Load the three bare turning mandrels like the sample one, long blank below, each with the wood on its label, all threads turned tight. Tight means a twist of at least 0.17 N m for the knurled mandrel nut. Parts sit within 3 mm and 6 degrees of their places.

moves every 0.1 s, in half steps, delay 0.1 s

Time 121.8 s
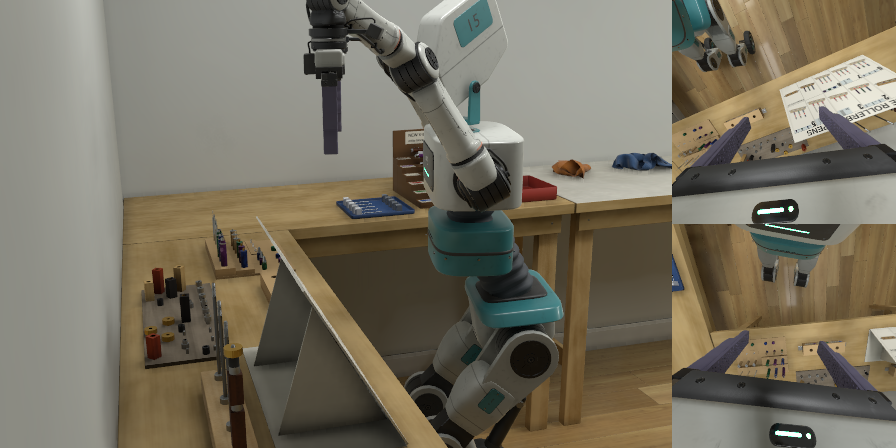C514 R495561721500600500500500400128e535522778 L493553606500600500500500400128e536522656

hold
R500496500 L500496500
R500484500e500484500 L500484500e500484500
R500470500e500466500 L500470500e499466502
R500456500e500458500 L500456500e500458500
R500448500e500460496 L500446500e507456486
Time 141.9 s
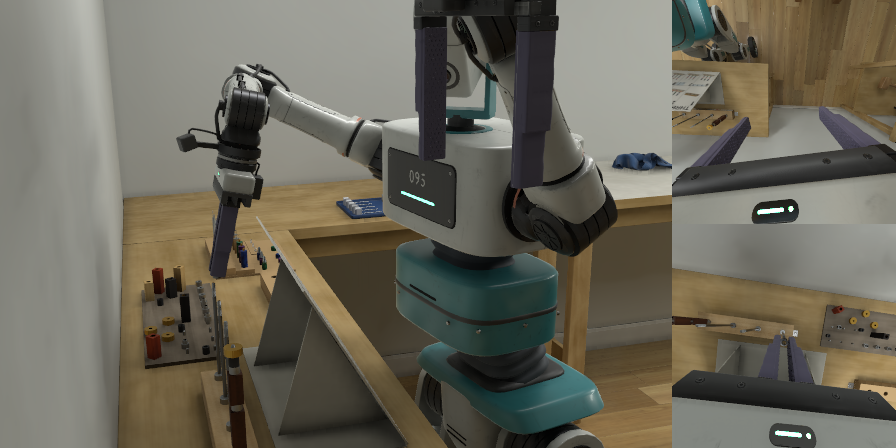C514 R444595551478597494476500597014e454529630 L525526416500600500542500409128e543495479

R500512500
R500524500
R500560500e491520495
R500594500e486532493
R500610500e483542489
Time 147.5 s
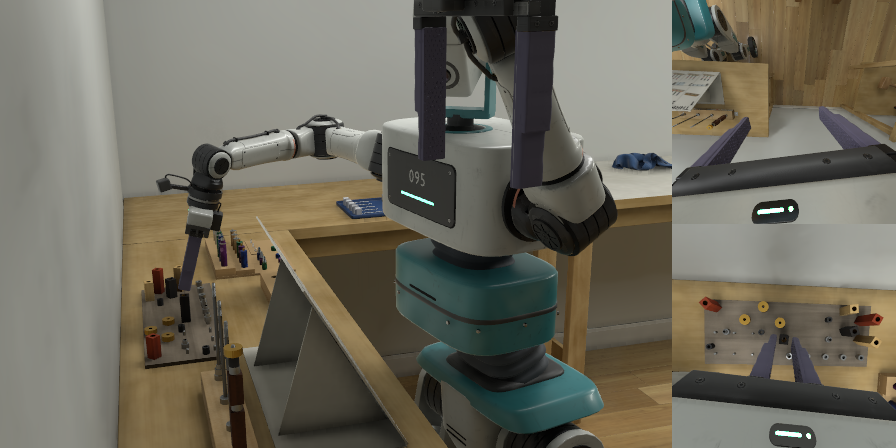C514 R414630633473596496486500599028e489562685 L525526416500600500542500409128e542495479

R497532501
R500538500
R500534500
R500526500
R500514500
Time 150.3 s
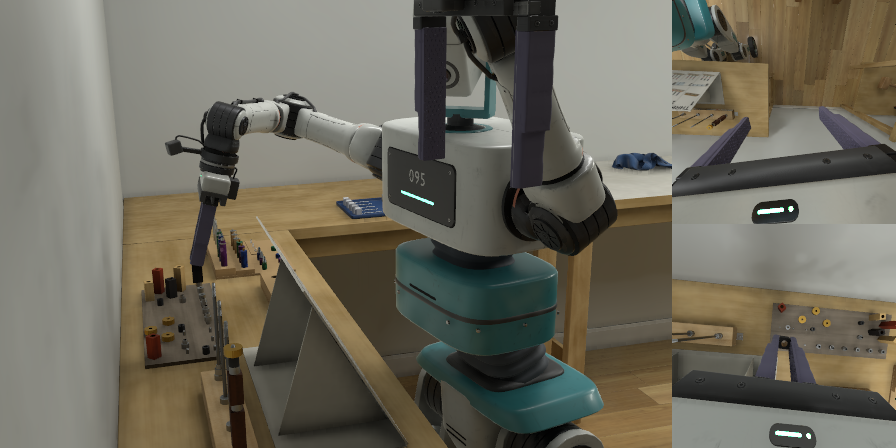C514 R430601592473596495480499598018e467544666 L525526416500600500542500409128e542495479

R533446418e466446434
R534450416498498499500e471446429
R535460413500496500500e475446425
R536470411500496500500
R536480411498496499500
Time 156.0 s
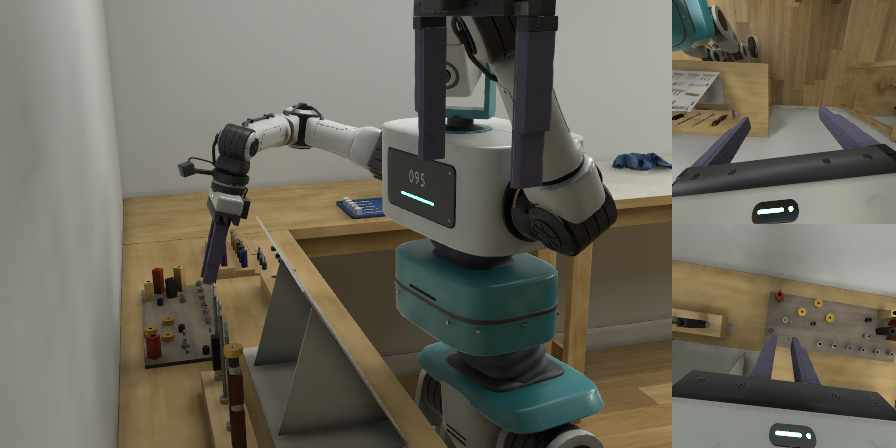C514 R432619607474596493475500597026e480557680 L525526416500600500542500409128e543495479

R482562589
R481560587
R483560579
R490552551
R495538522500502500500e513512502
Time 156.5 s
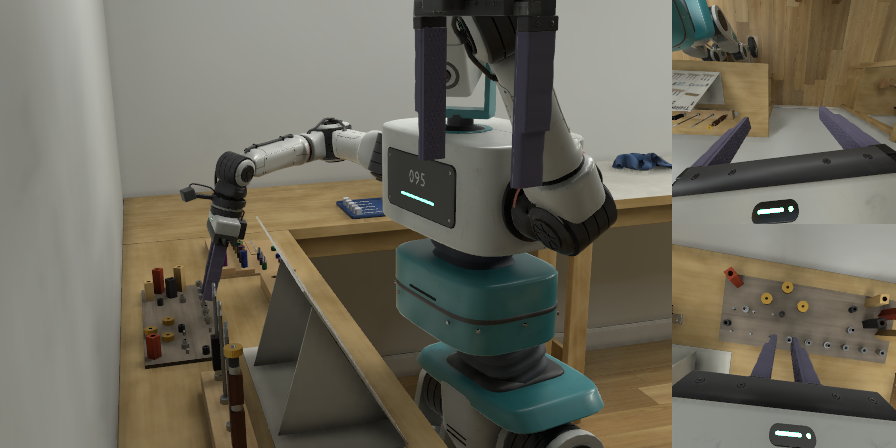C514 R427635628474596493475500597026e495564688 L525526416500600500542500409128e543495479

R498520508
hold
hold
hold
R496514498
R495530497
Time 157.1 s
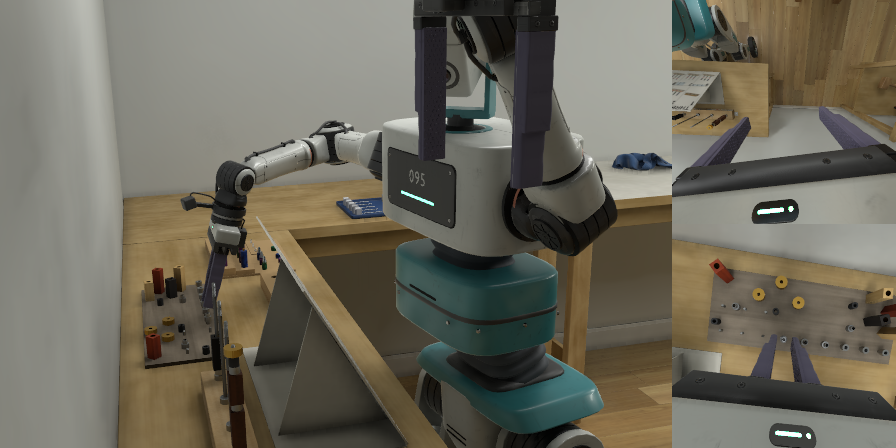C514 R427638629474596494476500597026e495565688 L525526416500600500542500409128e542495479

R496536498
R498532499
R500520500
hold
hold
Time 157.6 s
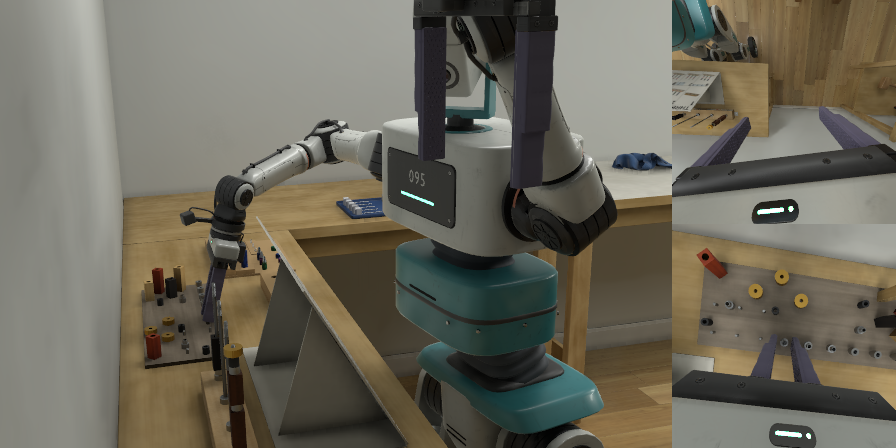C514 R426645628474596494476500597026e493564687 L525526416500600500542500409128e542495479

R500498500500500500474
hold
R500500500
hold
hold
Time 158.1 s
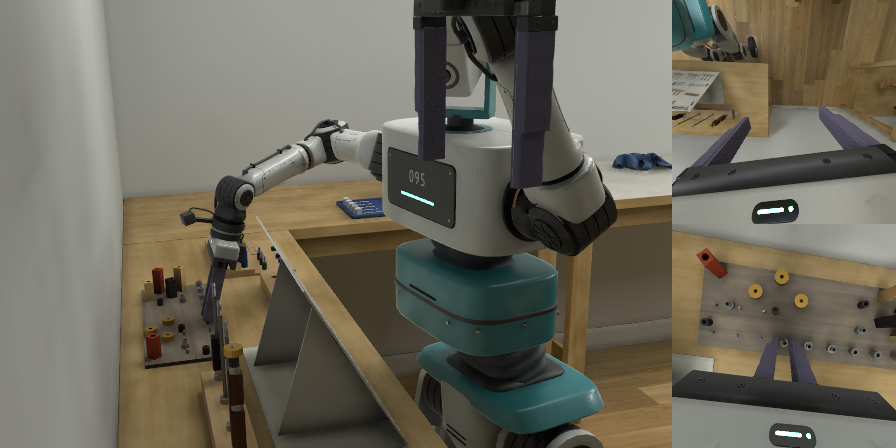C514 R426645628474596494476500597014e493564687 L525526416500600500542500409128e542495479

hold
R502498501
R502484501
R501464498
R501434489
R505414476
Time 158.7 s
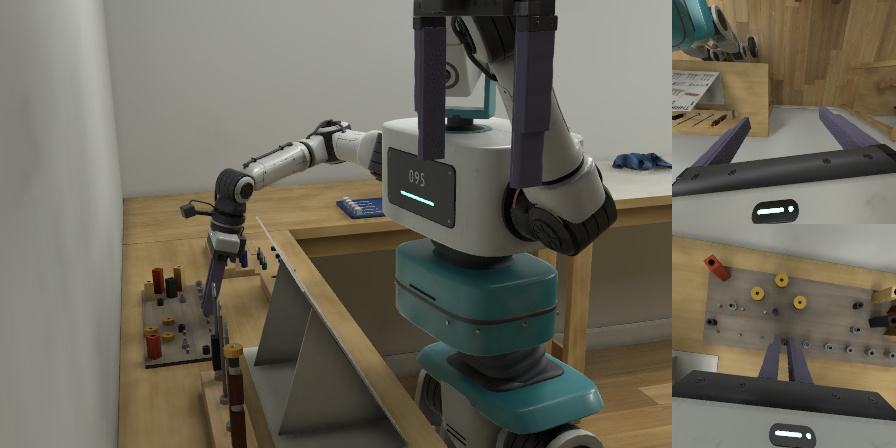C514 R427637628474596493476500597014e495564687 L525526416500600500542500409128e542495479

R513414453
R518422433
R521432419
R523440411
R525444410
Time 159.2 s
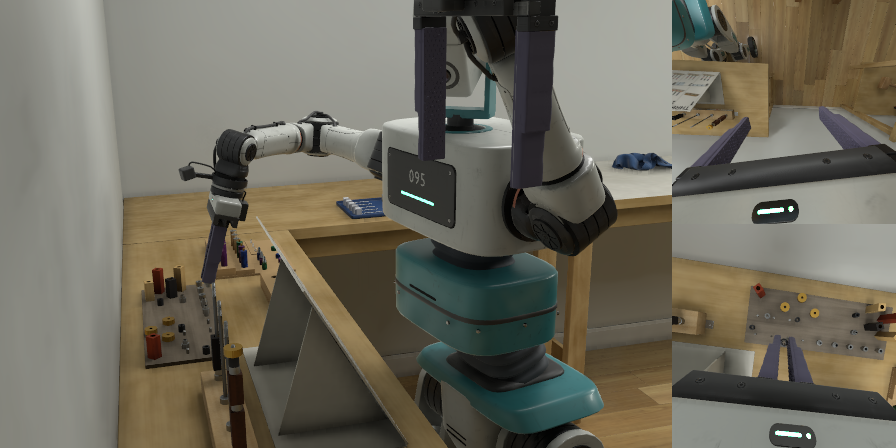C514 R431616609474596494476499597014e482557681 L525526416500600500542500409128e542495479

R525444412e436444445
R523444411e440436441
R523444411
R524446409
R525448407
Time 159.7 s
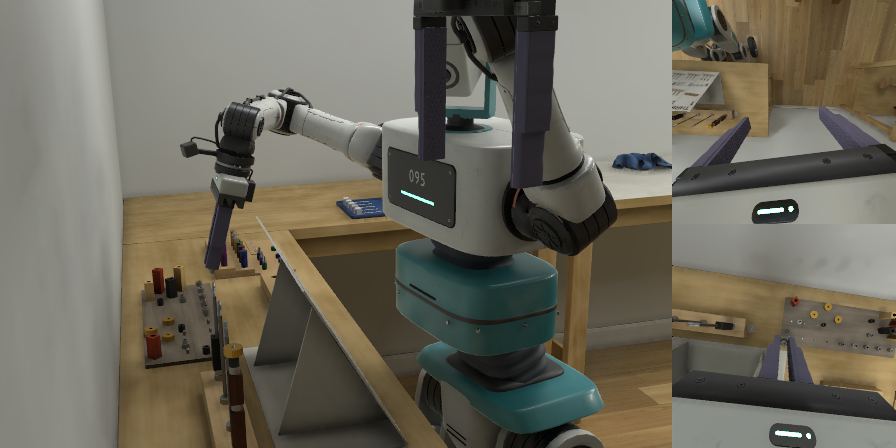C514 R438601585474596494476499597014e465541663 L525526416500600500542500409128e542495479

R526456404e462442416
R527464402e468446408
R527476402e472456405
R526488405e478466406
R519498427e487478428
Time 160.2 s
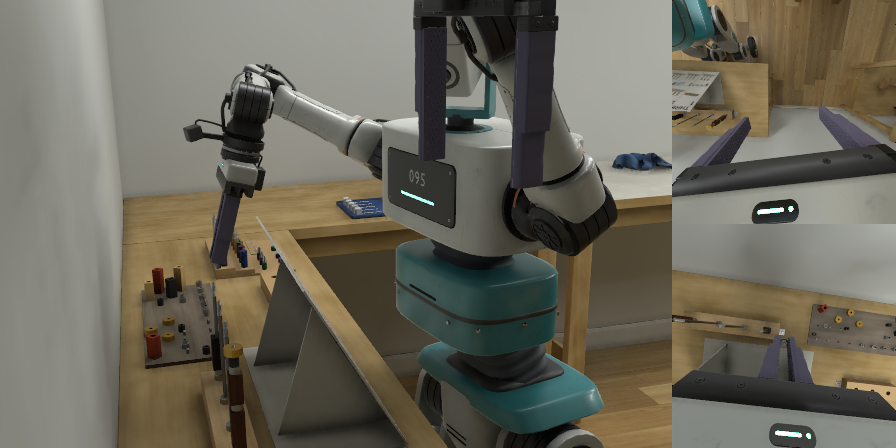C514 R445593558474596494476499597014e456528637 L525526415500600500542500409128e542495479

R513502453
R506502479
R501502494
hold
hold
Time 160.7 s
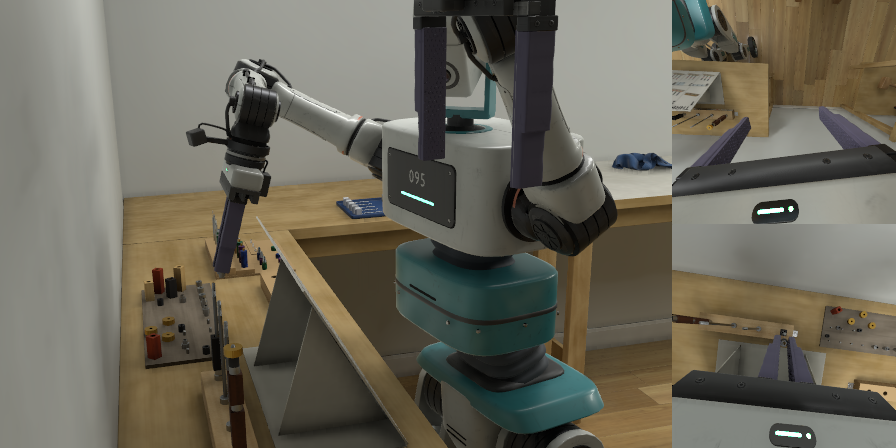C514 R447593552474596494476500597014e455527631 L525526416500600500542500409128e542495479

hold
hold
R499500502
R501500503
hold
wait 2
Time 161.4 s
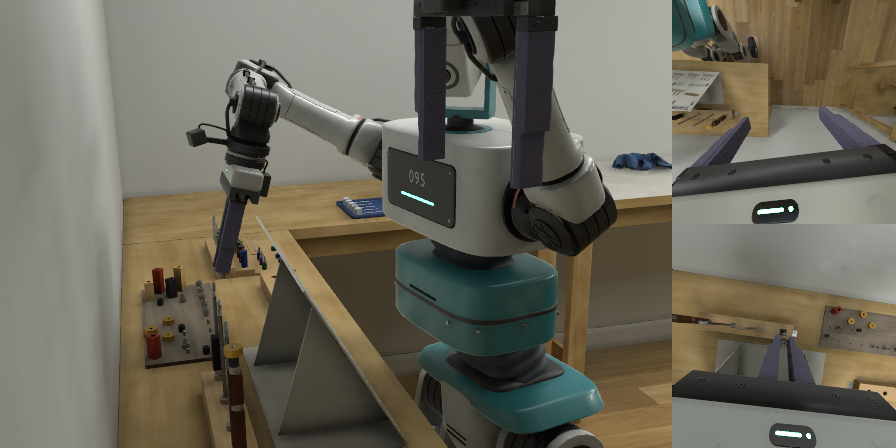C514 R447593552474596494476500597014e455527631 L525526416500600500542500409128e543495479

R484500496
R472500493
R480504495
R494508499
R500514500
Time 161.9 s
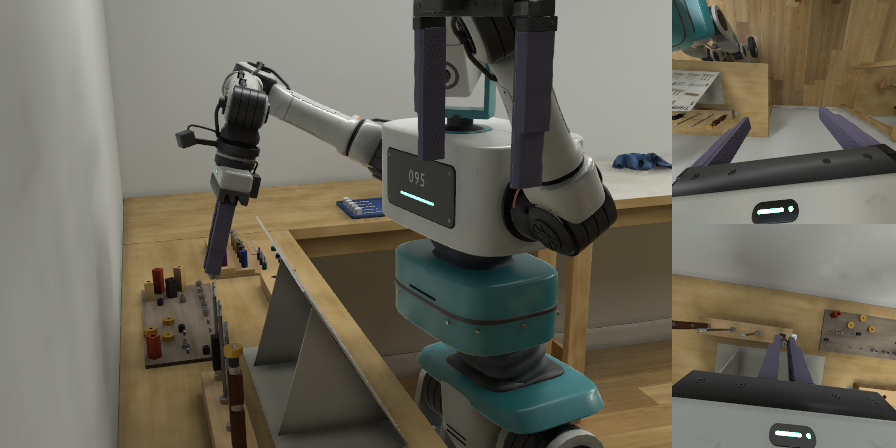C514 R443594551474596494476500597014e455528630 L525526415500600500542500409128e543495479

R502524501
R500558500
R500592500e485532495
R500600500e485534495
R500586500
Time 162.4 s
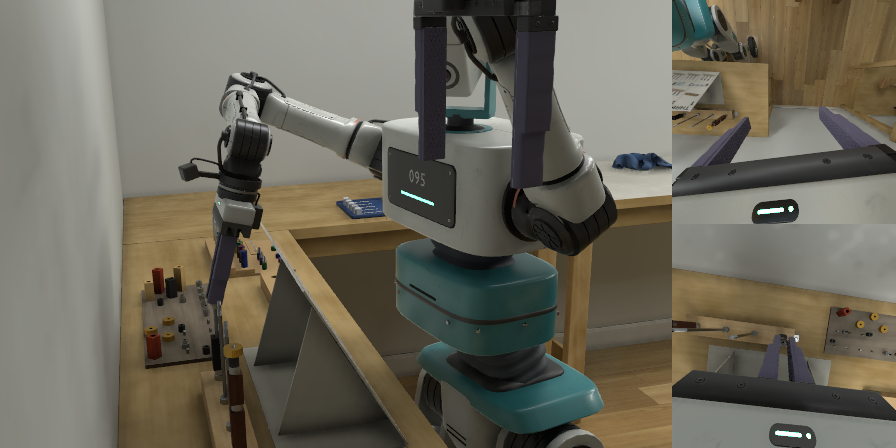C514 R443612551474596494476500597014e452534629 L525526416500600500542500409128e542495479

R500560500
R500536500
hold
R500504500
hold
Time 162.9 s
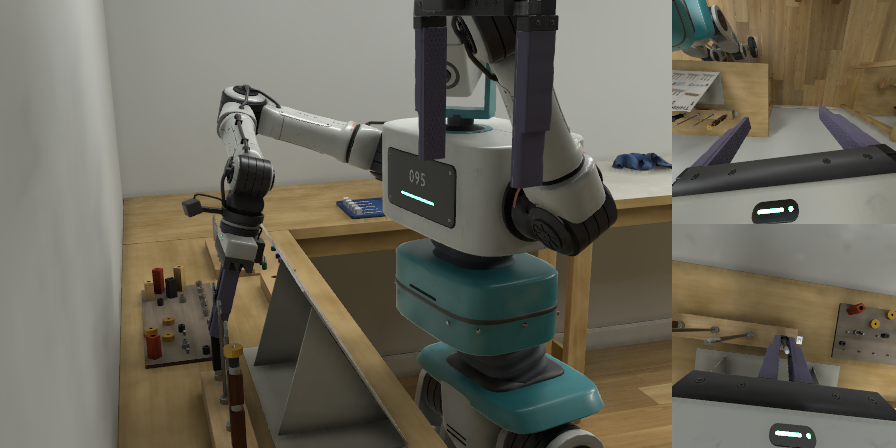C514 R443620551474596494476500597014e450539628 L525526416500600500542500409128e543495479

hold
R500500500
hold
hold
hold
R500500500500500500511
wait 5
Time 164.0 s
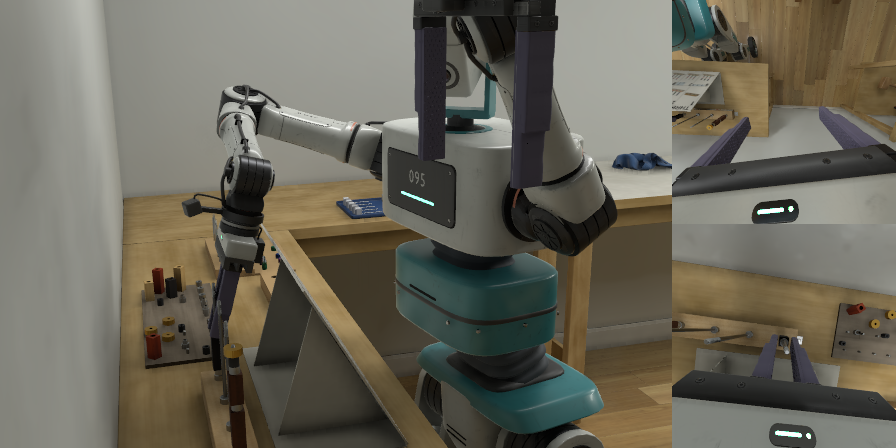C514 R443620551474596494476500597025e450539628 L525526416500600500542500409128e543495479

R500494500
R500478500
R499454502
R499426502
R499404502
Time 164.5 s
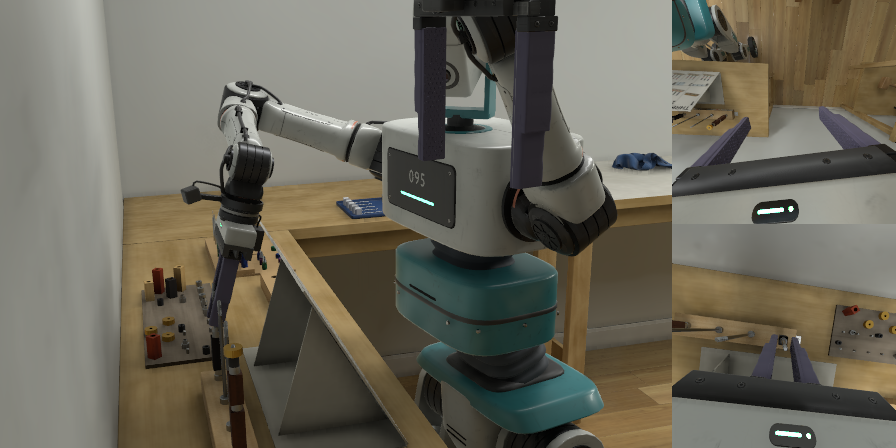C514 R443611551474596493476500597025e451535630 L525526416500600500542500409128e543495479

R499396502e520454510
R493410519500506500500
R479446554500516500500
R468484585500524500500
R464510598500526500500e519524577
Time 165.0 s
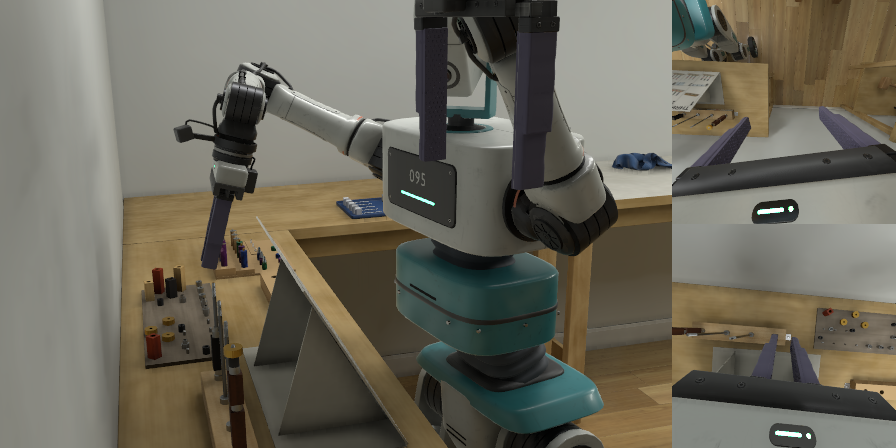C514 R439592562473596496486501599025e456530640 L525526415500600500542500409128e542495479

R463524600502526501500e524526577
R464530598503528499500
R464530598503528499500
R464534598500528500500
R465536596500528500500
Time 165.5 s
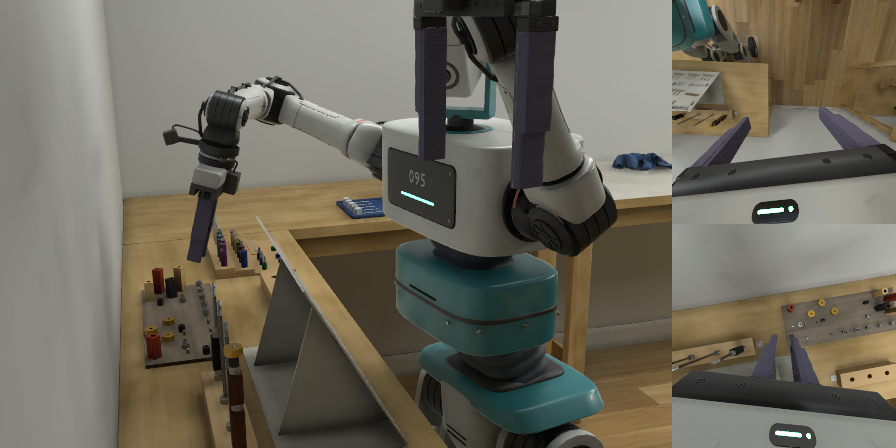C514 R429600589474596503512501599025e464540661 L525526416500600500542500409128e543495479

R465536596502528501500
R465534596502528501503e537532550
R465534596502526501500
R465534596502526501500
R465534596500528500500
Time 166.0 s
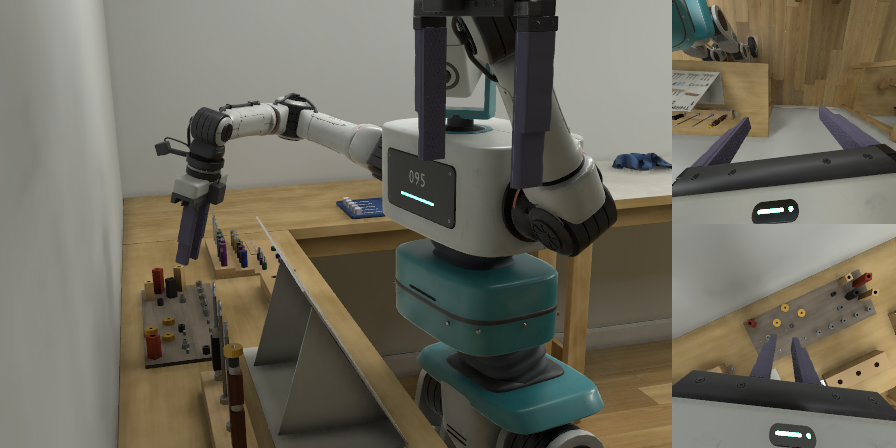C514 R420610616475596510537500593028e474550674 L525526416500600500542500409128e543495479

R463534596500528500500
R463534596502528501500
R465534596502528501500
R465534596502528501500
R465534596502526501500
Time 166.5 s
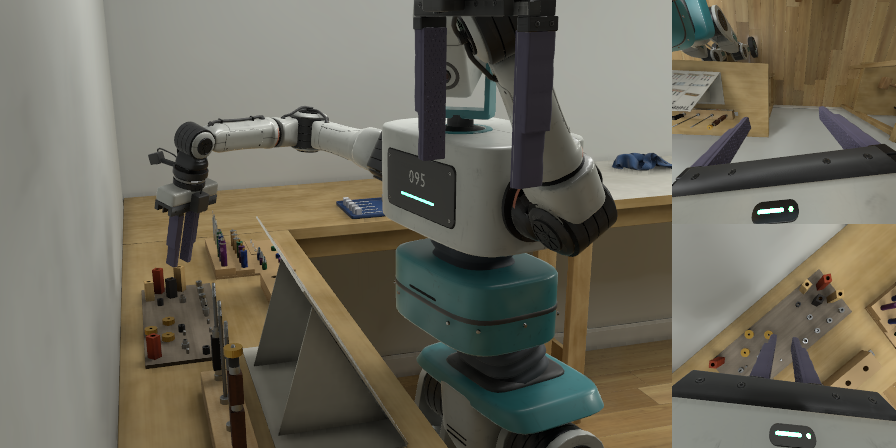C514 R410619642479597516560500580028e481557680 L525526416500600500542500409128e543495479

R465534596502526501500
R466534595500528500500
R466536590500526500500
R470536577501522503500
R481534546501512503500
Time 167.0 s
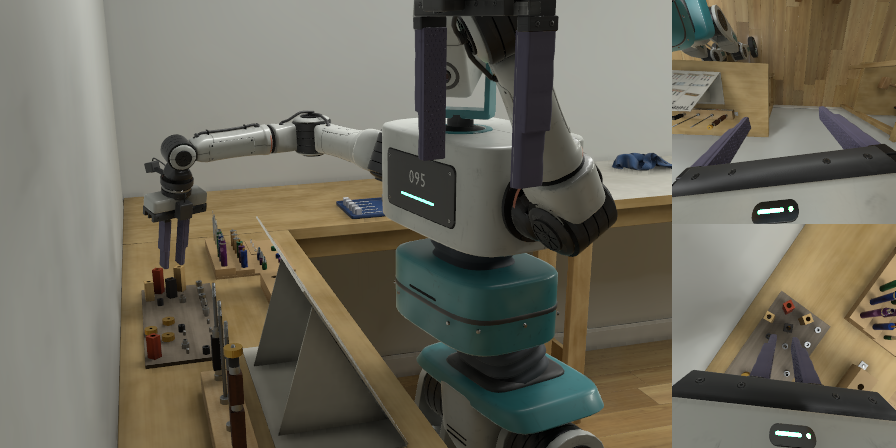C514 R401629667484597520578500563028e482559681 L525526416500600500542500409128e543495479

R491528518502504501500
R496514503502502501500
hold
hold
R500500500
R500504500
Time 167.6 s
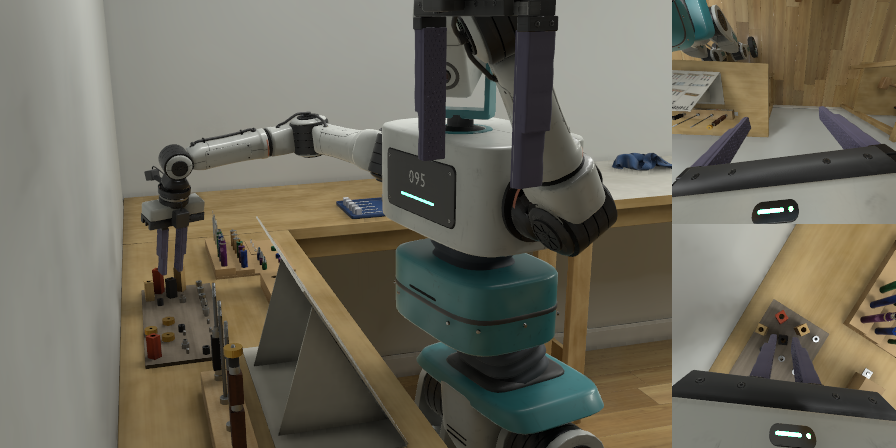C514 R400633670484596521579500561028e481559680 L525526416500600500542500409128e543495479

R500514500500498500500
R497524501
R497534501500498500500e496496496
R498538499500496500500e496498496
R498532499e497502496
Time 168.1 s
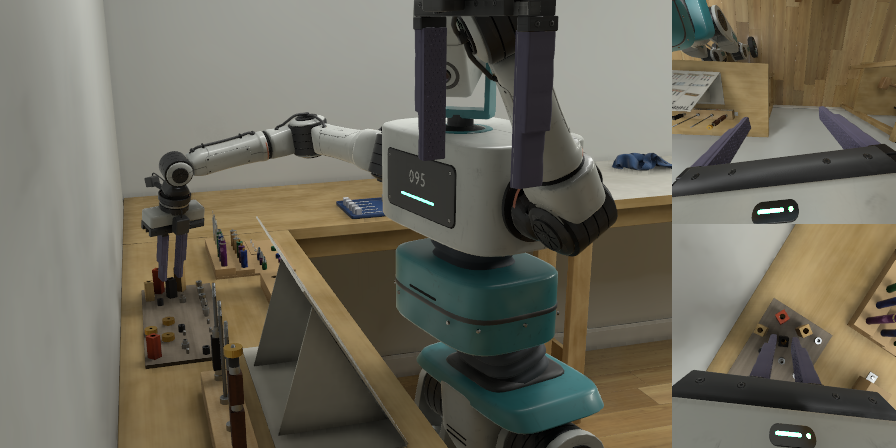C514 R399639670484596521578500562028e480559680 L525526416500600500542500409128e542494480

R500522500e499504497
R501510498
hold
hold
R500500500500500500472
